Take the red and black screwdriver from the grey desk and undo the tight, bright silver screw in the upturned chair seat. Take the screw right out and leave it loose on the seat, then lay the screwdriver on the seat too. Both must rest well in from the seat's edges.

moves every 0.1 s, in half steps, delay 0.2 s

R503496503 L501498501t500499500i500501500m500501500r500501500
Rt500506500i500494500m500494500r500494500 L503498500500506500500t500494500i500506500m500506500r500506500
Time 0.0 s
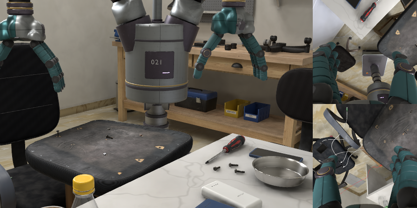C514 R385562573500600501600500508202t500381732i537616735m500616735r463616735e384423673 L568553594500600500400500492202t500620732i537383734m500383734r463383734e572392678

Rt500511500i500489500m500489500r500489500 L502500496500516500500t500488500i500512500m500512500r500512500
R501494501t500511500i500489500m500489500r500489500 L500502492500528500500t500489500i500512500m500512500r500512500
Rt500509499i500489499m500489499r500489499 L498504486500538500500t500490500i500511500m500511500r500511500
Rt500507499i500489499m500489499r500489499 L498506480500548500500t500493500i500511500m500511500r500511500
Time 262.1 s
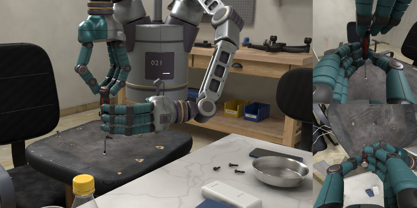C514 R454561561501600500588500548020t500474731i537511732m500523734r463525735e414426654 L460586556403500475475500597017t500525731i537476734m500480734r463488734e574510654

Rt500500501i500508501
R500498500
Rt500502500
R501498499
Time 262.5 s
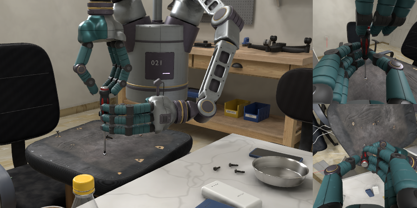C514 R454561561501600500588500548030t500468732i537526734m500527734r463528735e414426654 L460586556403500475475500597017t500525731i537476734m500480734r463488734e574510654

hold
hold
hold
hold
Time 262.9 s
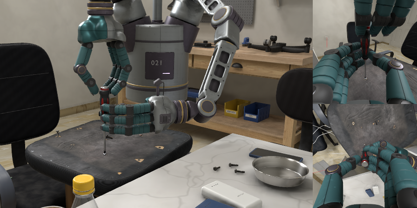C514 R454562560501600500588500548029t500470732i537527734m500527734r463528735e415426654 L460586556403500475475500597017t500525731i537476734m500480734r463488734e574510654

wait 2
Rt500505500i500496500m500496500r500495500
hold
Rm500496500r500495500
Rt500501500i500496500m500496500r500495500
Rt500499500i500496500m500501500r500495500
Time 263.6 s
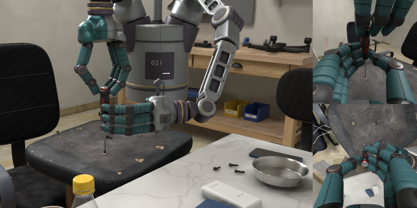C514 R454562560500600500588500548022t500474732i537523734m500524734r463523735e415426654 L460586556403500475475500597017t500525731i537476734m500480734r463488734e574510654

Rm500501500r500495500
Ri500496501r500500499
Ri500496500
Ri500495500
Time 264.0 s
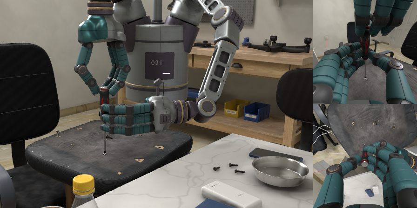C514 R454561560501600500588500548024t500473732i537519734m500524734r463520735e415426654 L460586556403500475475500597017t500525731i537476734m500480734r463488734e574510654

Ri500495500
Ri500495500r500501500
Ri500495500
Rt500501500i500499500
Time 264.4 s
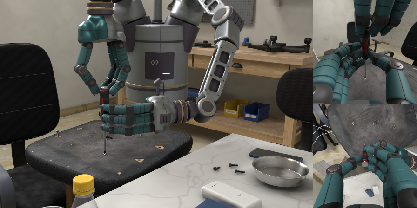C514 R454562560501600500588500548023t500473732i537514735m500524734r463521734e415426654 L460586556403500475475500597017t500525731i537476734m500480734r463488734e574510654

Rt500505498i500499499m500498499r500498499
Rt500510497i500497498m500495499r500495499
Rt500513495i500495497m500494498r500494498
Rt500509497i500497499r500495499
Rr500494498
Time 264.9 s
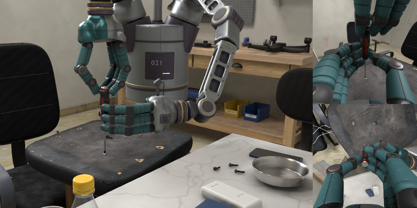C514 R454562560500600500588500548018t500476731i537509733m500523734r463521734e415426654 L460586556403500475475500597017t500525731i537476734m500480734r463488734e574510654

Ri500499500m500495498 L500512506
Rt500508497
Rm500494498
Rr500493498
hold
Ri500499500
Rt500509497
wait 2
Rt500515494i500496498m500490497r500489496 L500514506
Rt500523490i500492496m500486495r500485494
L500516506
Rt500522490i500495498m500486495r500484494
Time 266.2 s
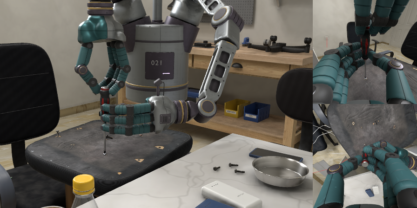C514 R454562560501600500588500548016t500478730i537505731m500522734r463520734e415426654 L460586556403500475475500597017t500525731i537476734m500480734r463488734e574510654

R503500500t500521491m500485495r500483494 L500518506
R503502500
R500504500i500499500
R499506501
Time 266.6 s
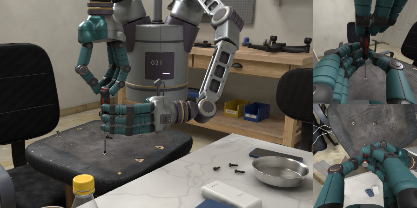C514 R455562560501600500588500548013t500480730i537499729m500522734r463521734e415427654 L460586556403499475475500597017t500525731i537475734m500480734r463488734e574510654

hold
L498518507
hold
R501506501
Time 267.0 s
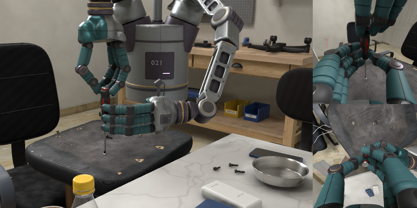C514 R454562560501600499588500548013t500480730i537498729m500522734r463521734e415427654 L460586556403499475475499597017t500525731i537475734m500480734r463488734e574510654

hold
R499510501501492501500t500520491r500482493 L498522507499494496500
R496514501501482501500 L497524508499486496500
R496514501501476501500 L498524510500484497500
R499514501500478500500 L498524510500486497500
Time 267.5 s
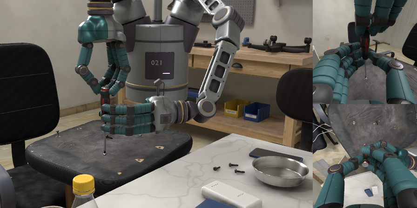C514 R454562560500600499585500553013t500480730i537498729m500521734r463520734e414427654 L460586556405499470470500595017t500525731i537475734m500480734r463488734e577509655

R499514501500486500500e495524491 L498524507499492496500
L498524507
R498514504501496501500 L498524507
hold
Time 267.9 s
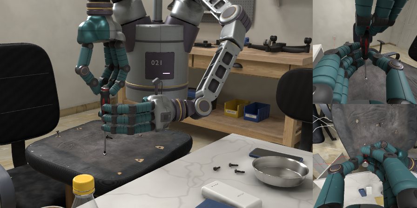C514 R454562559501600499579500561012t500481730i537498729m500521734r463520734e413429654 L460586557407500463463500593017t500525731i537475734m500480734r463488734e583509656

Rt500519492r500484494 L498524507500498497500
R497518503503488500500 L498526507500492497500
R496524501503478500500r500483494 L497528508499488496500
R496524501501472501500t500521490m500487495r500485495 L497528508499484496500
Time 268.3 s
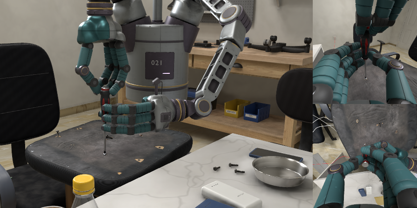C514 R454562559501600499576500564012t500481730i537498729m500521734r463520734e412429654 L460586557408499460460500592017t500525731i537475734m500480734r463488734e584509656

R496524501501474501500 L498528510502486496500
R497524503503482503500 L500528508502492496500
hold
L497528505500500497500
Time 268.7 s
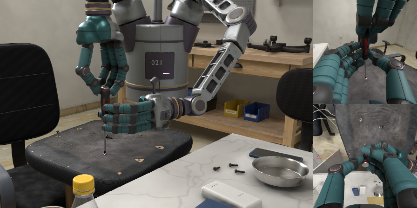C514 R453562559501600499569500573011t500482729i537498729m500521734r463521734e411430654 L460586557412500453453500588017t500525731i537475734m500480734r463488734e590511659

hold
R497522505503494503500
R498520507503502503500 L500526506499506496500
R500518508503510503500 L500524503499512496500
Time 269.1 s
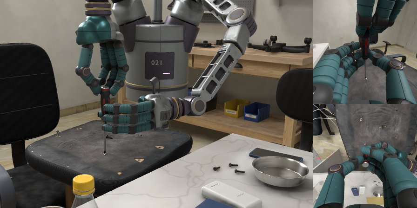C514 R453562559502600499569500572011t500482729i537498729m500521733r463521734e411430654 L460586557412499453453499588017t500525731i537475734m500480734r463488734e590511659

R501516507503514503500 L499522501502516496500
R501514507503516503500 L499520501502516496500
R501512507503518503500 L500520503500514494500
R501510507503518503500 L498518504499514496500
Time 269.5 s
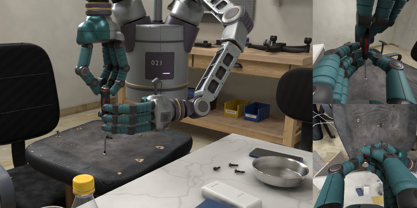C514 R454562559502600499578500562011t500482729i537498729m500521734r463521734e412428654 L460586557407499463463499593017t500525731i537475734m500480734r463488734e583509656

R501508507503518503500 L498516504499514496500
R501506507503518503500 L498514504500512497500
R500504506504512502500 L498514504502508496500
hold
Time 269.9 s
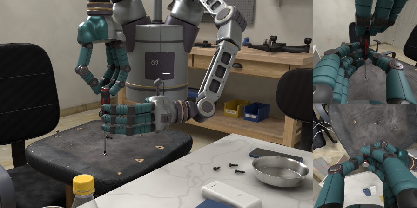C514 R454562560501600498587500550011t500482729i537498729m500521734r463522734e413426654 L460586557404499473473500596017t500525731i537475734m500479734r463488734e576510655

hold
hold
R501504504t500516493m500490497r500488496
R500502503t500505498m500497499r500496499
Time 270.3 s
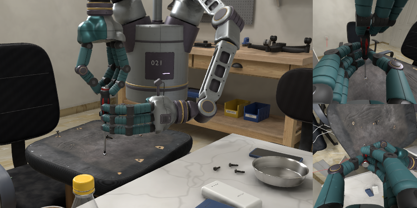C514 R454562560501600499587499549011t500482729i537498729m500521734r463522734e414427654 L460586557403500475475500597017t500525731i537476734m500480734r463488734e575510654

R500500503t500499500i500501500m500501500r500501500
R500498503t500499500i500502500m500501500r500501500
Rt500498500i500503500m500502500r500502500
Rt500498499i500503500m500503499r500503500 L500514506
Rt500494500i500509502m500506500r500506500
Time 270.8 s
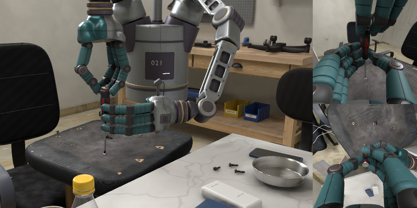C514 R454562560501600500588499548015t500479730i537499729m500523734r463523734e414427654 L460586557403500474474500597017t500525731i537476734m500480734r463488734e575510654

Rt500490501i500518504m500507500r500506500
Rt500488503i500522505m500504501r500505500
Rt500494502i500518503m500500501r500501500
Rt500499501i500511502r500498500
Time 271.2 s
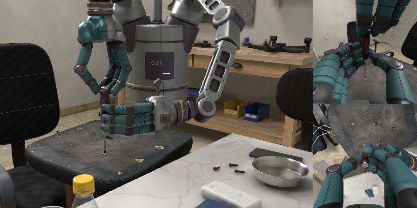C514 R454562561501600500587499548028t500473730i537512731m500529734r463529734e414427654 L460586557403500474474500597017t500525731i537476734m500480734r463488734e575510654

R501496499i500506501
R503496497
hold
Rt500501501
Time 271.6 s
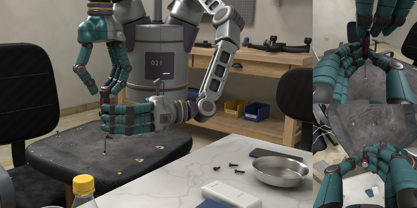C514 R454562560500600500587499549030t500469731i537527734m500528735r463528734e414427654 L460586557403500474474500597017t500525731i537476734m500480734r463488734e575509654

R501498501
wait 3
Rt500506500i500496501m500494500r500496501
hold
Rt500506500i500495500m500494500r500495500
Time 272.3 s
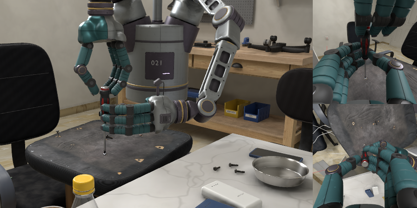C514 R454562560500600500587499549029t500470732i537527734m500528735r463527734e415427654 L460586557403500474474500597017t500525731i537476734m500480734r463488734e575510654

Rt500501500i500494500m500499500r500494500
Ri500494499r500494499
Ri500494499r500494499
Ri500494500r500499499
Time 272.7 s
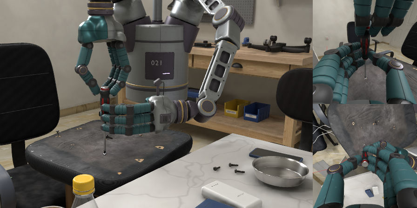C514 R454562560500600500587499549021t500474733i537521735m500524735r463522735e415427654 L460586557403500474474500597017t500525731i537476734m500480734r463488734e575510654

hold
Rt500501499i500496500
Ri500495500
Rt500503499i500499500m500498499
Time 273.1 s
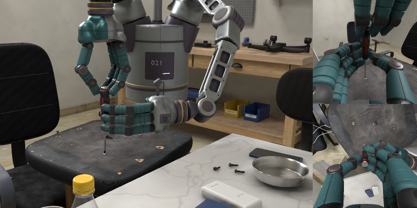C514 R454562560500600500587499549022t500474733i537514735m500524735r463521735e415427654 L460586557403500474474500597017t500525731i537476734m500480734r463488734e575509654

Rt500507498i500498499m500496499r500497499
Rt500511496i500497498m500494498r500495498
Rt500513495i500496497m500492497r500493497
Rt500509497i500499499m500494498r500495498
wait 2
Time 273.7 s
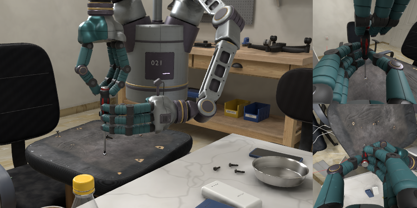C514 R454562560500600500587499549019t500476732i537509733m500523735r463521734e415427654 L460586557403500474474500597017t500525731i537476734m500480734r463488734e575510654

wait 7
Rt500512495i500497499m500491497r500492497
R501496499t500518493i500495498m500488496r500489496 L500516506
Ri500495498 L500518506
Rt500519492i500496498r500488496
Rt500521491i500496499m500486495r500487495 L500520508
R501496501t500523489i500496498m500484494r500485494
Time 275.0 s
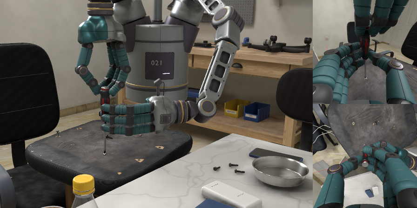C514 R454562560500600501587499549017t500478731i537504730m500523735r463521734e415427653 L460586556403500474474500597017t500525731i537475734m500480734r463488734e575510654

R501498501t500524489i500496499m500483494r500484494
R501500501t500524489i500497499
L498520507
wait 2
R499506501499492501500 L498522507500492497500
R497510500499482501500 L498524510500486497500
